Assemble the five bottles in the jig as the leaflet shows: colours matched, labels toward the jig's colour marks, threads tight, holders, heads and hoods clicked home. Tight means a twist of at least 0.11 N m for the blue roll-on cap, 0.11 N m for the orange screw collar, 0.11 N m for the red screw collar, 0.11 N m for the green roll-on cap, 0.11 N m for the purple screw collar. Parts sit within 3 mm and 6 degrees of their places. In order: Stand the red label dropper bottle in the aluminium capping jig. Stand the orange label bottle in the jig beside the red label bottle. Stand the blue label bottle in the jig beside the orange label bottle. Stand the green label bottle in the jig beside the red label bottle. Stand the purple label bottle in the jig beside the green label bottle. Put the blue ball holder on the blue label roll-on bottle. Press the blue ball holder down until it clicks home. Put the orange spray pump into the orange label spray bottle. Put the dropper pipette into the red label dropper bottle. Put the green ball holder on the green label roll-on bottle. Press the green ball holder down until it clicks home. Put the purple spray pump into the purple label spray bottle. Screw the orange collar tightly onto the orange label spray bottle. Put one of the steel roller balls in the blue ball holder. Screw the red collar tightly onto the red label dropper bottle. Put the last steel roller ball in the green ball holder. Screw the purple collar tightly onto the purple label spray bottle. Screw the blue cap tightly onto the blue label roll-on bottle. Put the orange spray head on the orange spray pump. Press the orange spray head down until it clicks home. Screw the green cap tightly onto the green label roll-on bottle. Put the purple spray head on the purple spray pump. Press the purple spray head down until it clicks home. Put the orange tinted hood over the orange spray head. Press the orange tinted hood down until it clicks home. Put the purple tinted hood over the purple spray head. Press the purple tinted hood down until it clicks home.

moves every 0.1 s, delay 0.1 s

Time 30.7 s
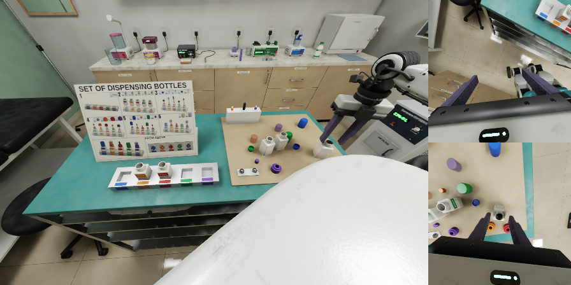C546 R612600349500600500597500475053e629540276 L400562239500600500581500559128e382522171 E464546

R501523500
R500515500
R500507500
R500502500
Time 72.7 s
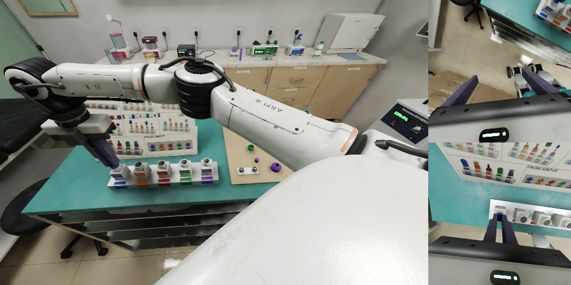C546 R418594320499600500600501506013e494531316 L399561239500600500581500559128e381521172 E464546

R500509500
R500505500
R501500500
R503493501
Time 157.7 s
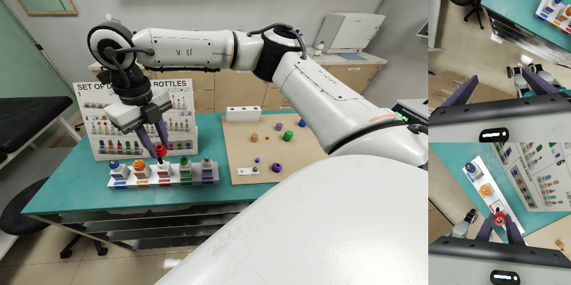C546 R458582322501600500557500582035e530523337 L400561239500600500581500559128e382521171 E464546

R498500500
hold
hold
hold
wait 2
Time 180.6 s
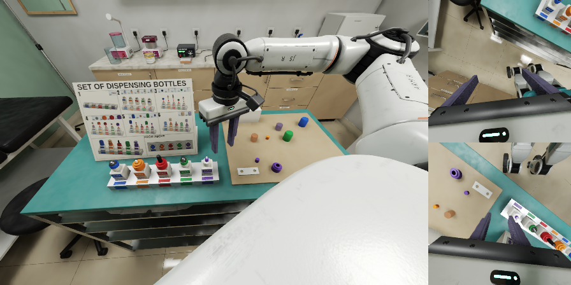C546 R509588332499600500417500444050e586525333 L400561239500600500581500559128e382521171 E464546

R521506503500482500500
R521506503500482499500
R521506503500482499500
R521507503500482500500
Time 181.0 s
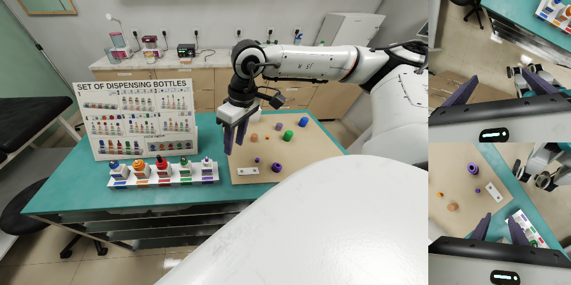C546 R519591333500600500436500423050e595529328 L400561239500600500581500559128e382521171 E464546

R521507502500482500500
R521506501500482500500
R520506501500481500500
R521506501500481499500
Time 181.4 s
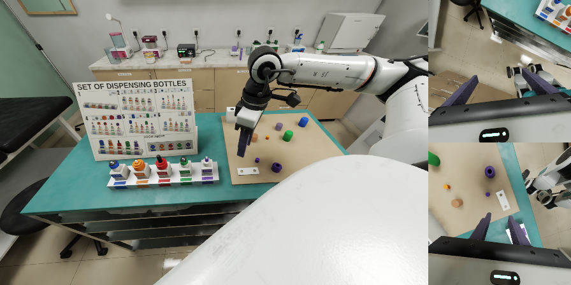C546 R529594334499600500464500407050e604533322 L400561239500600500581500559128e382521171 E464546

R521507501500482499500
R521507501500482500500
R521507500500482500500
R520508499501482500500
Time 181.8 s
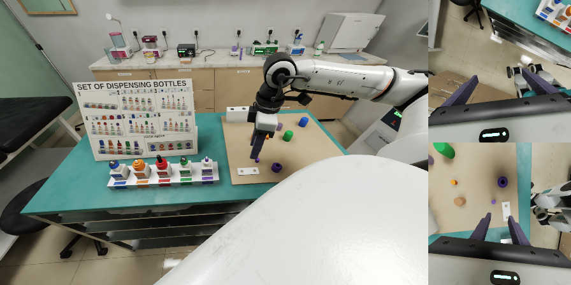C546 R538597335499600500491500400050e611536314 L400561239500600500581500559128e382521171 E464546

R520508499500482500500
R520507498500482499500
R520507498500482499500
R520508497500481500500
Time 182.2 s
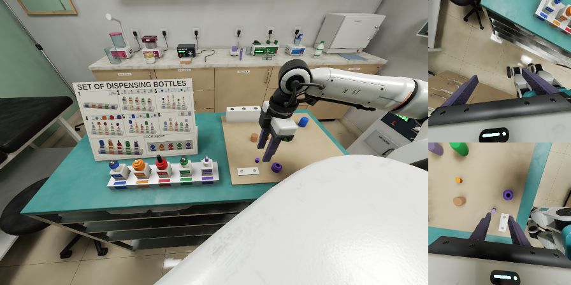C546 R546600334500600500515500401050e617538306 L400561239500600500581500559128e382521171 E464546

R520508497500481500500e511510479
R520507496500482500500
R519507495500483500500
R518507495500484499500
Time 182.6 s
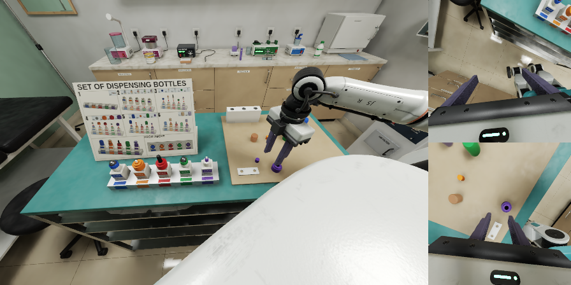C546 R555604333499600500542500409050e622542296 L400561239500600500581500559128e382521171 E464546

R513505496500487499500
R508503498500492500500
R504502499500496500500
hold
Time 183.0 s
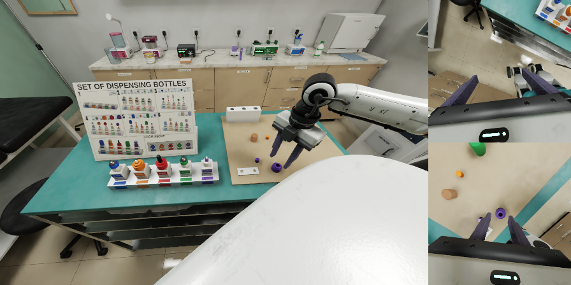C546 R560606331499600500557500418050e624543291 L400561239500600500581500559128e382521171 E464546

hold
hold
hold
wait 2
R500500500500498500500
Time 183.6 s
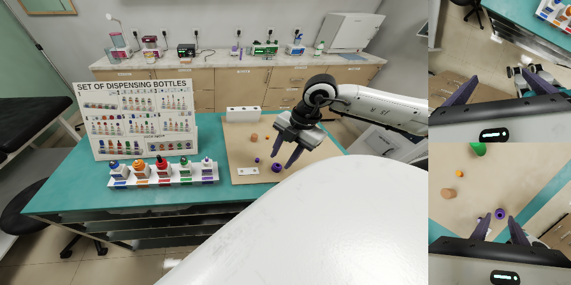C546 R560606331500600500557500418050e624543292 L400561239500600500581500559128e382521171 E464546

R500500500500495500500
R500500500500492500500
R500500500500489499500
R500500500500491499500
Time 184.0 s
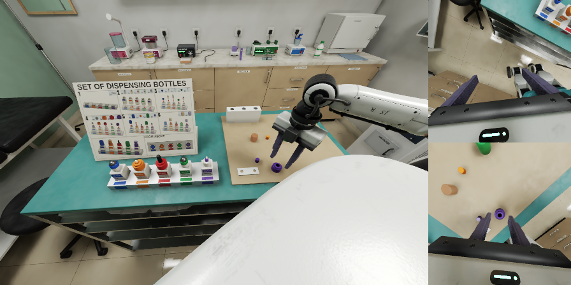C546 R560606331500600500568500426050e624543292 L400561239500600500581500559128e382521171 E464546

R500501500500494500500
R500505500
R500511499500499500500
R500519499
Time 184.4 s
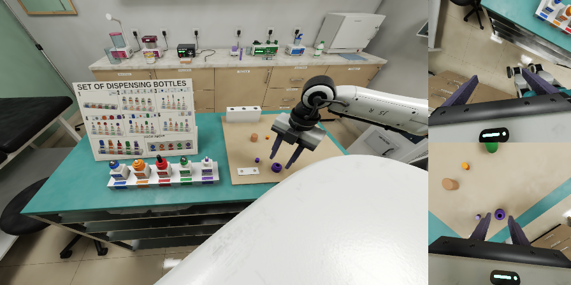C546 R560608331500600500570500429050e624542292 L400561239500600500581500559128e382521171 E464546

R500523499e500503499
R500519500e500503500
R500512501
R500506500
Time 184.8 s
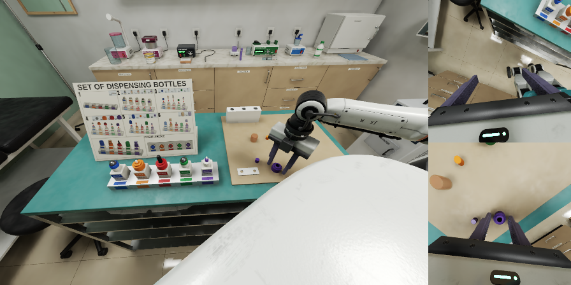C546 R560617331500600500571500429050e624542292 L400561239500600500581500559128e382521171 E464546

R500502500
hold
R500500500500500500480
hold
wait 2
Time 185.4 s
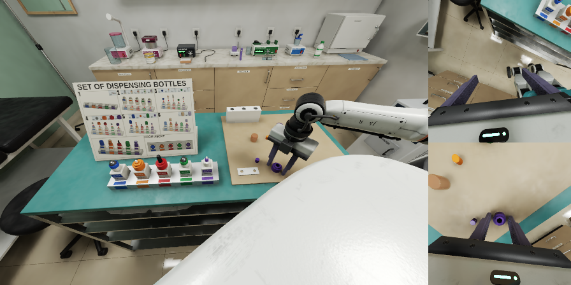C546 R560617331500600500570500429050e624542292 L400561239500600500581500559128e382521171 E464546

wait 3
R500500500500500500495
hold
hold
R498492500500499500500
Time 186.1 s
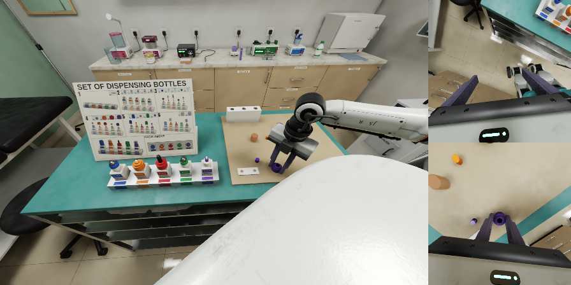C546 R560617331500600500570500429034e624542292 L400561239500600500581500559128e382521171 E464546

R493483499500497500500
R481478498500492500500
R468477498500486500500
R461479497500483500500
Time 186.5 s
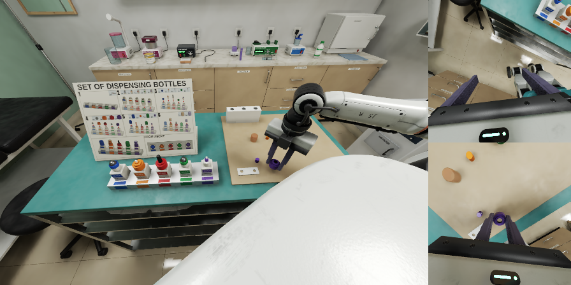C546 R550607330501600500581500441034e621541300 L400561239500600500581500559128e382521171 E464546

R460481496500482500500
R460481496499481500500
R459481496499481501500
R459482497500482501500
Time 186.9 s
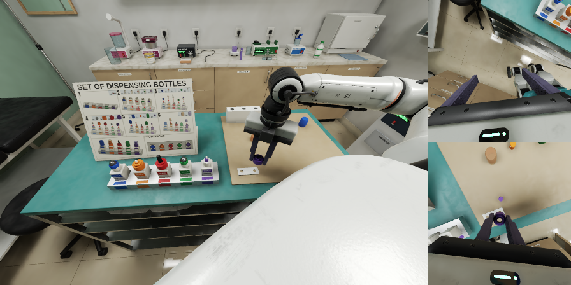C546 R534600328501600500593499463034e608535318 L400561239500600500581500559128e382521171 E464546

R459482497500482501500e463481531
R459482496500481501500
R459483496500482500500
R459485496500482500500
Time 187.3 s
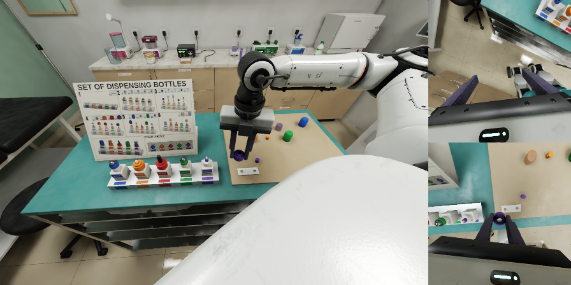C546 R516592327501600500600499491034e590527331 L400561239500600500581500559128e382521171 E464546

R460487497500482501500
R461490497500482501500
R463493497500483501500
R471497497500487500500e471492507
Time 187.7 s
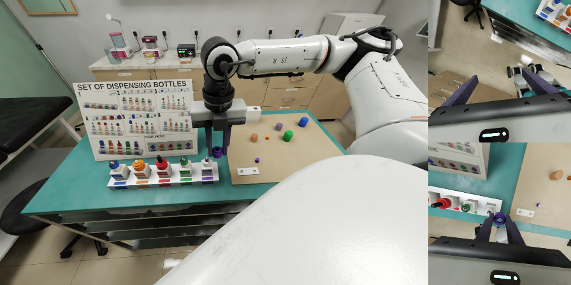C546 R499587325501600500598499518034e572522337 L400561239500600500581500559128e382521171 E464546

R482500498500492500500e481493503
R492500499500496501500
R498500500
hold
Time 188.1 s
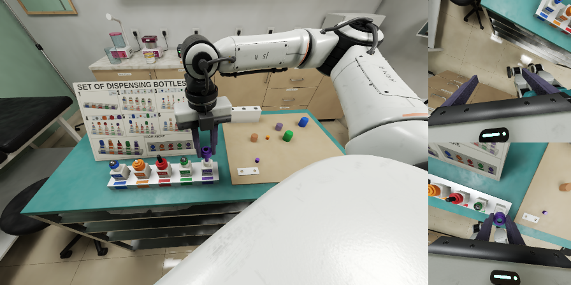C546 R494587324500600500597500526034e567520338 L400561239500600500581500559128e382521171 E464546

hold
hold
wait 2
R500508501
R501517501
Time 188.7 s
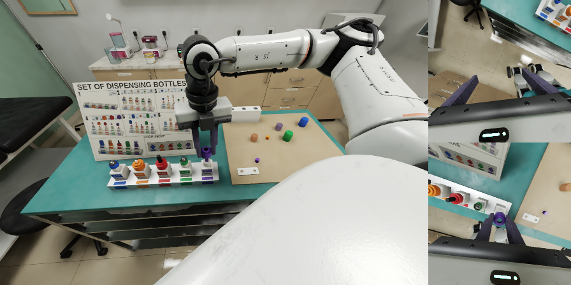C546 R494590325500600500597500526034e568521338 L400561239500600500581500559128e382521171 E464546

R501521501
R500520501
R500517500
R500513499
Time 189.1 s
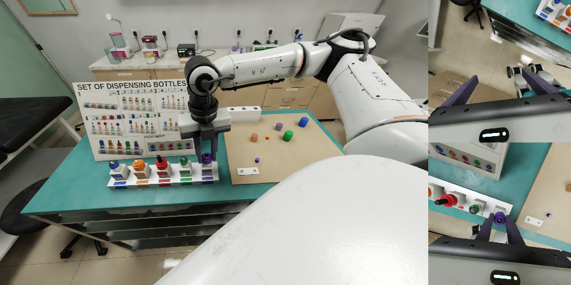C546 R494597325500600500597500526034e568525339 L400561239500600500581500559128e382521171 E464546

R500507500
hold
hold
R501503500499515500500
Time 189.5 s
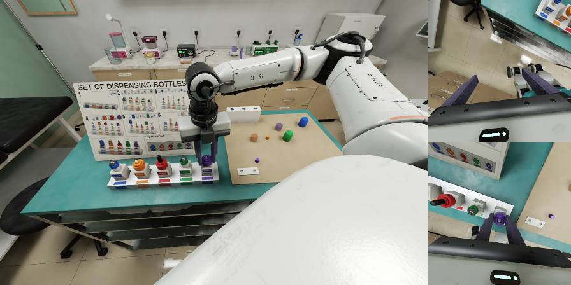C546 R494598325500600500597500526034e567525339 L400561239500600500581500559128e382521172 E464546

R501503500500530500500
R500503500500541500500e501498500
R500503500500549500500
R500502500500552500500
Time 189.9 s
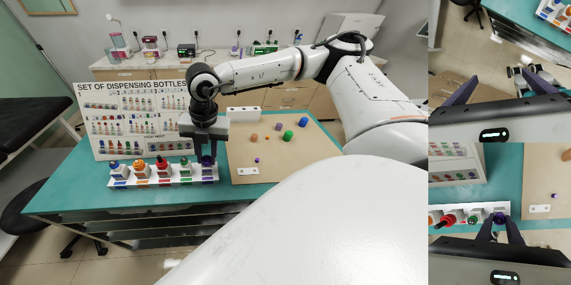C546 R494598325500600500591500459034e567525339 L400561239500600500581500559128e382521171 E464546

R500502500500552500500e501498500
R500502500500552500500
R500502500500552500500e500495499
R501502500500552500500
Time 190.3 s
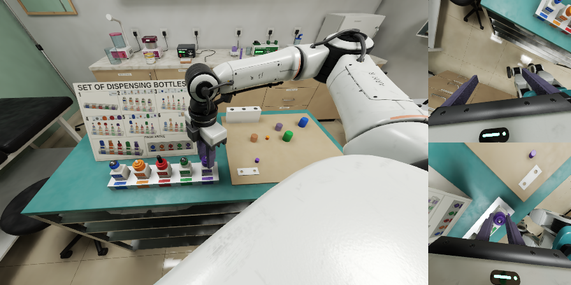C546 R494598325500600500545500411034e567523339 L400561239500600500581500559128e382521171 E464546

R501502500500553500500
R500502500500553500500
R500502500500552500500e499495499
R500502500500552500500
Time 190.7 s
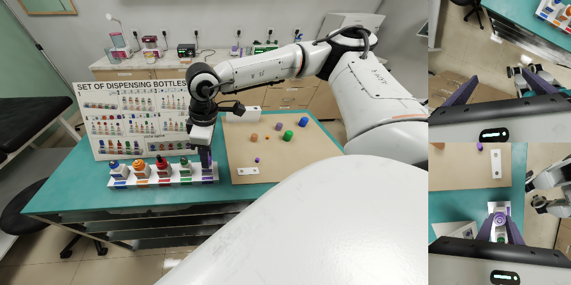C546 R494598325500600500459500409034e567522339 L400561239500600500581500559128e382521172 E464546

R501502500500553500500
R501501501500553500500
R500501500500552499500
R500501500500552499500e498495500
